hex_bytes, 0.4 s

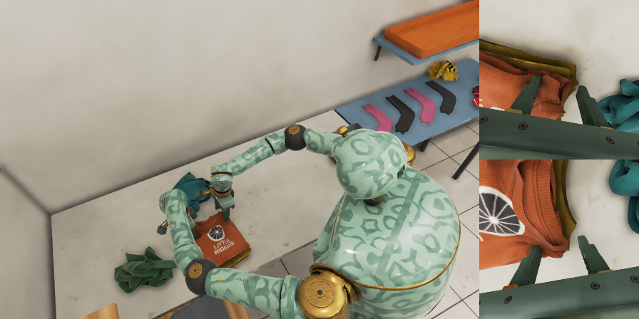R -137 1046 642, -10 99 -11, -53 4 85, 57. L -251 1048 569, 10 99 3, -53 3 85, 56. Base. Camera 1914, -5 75 66, 100 6 0

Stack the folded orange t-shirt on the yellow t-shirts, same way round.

81485C7677F18117FC71C7EC8647528077FE7FF708800800800
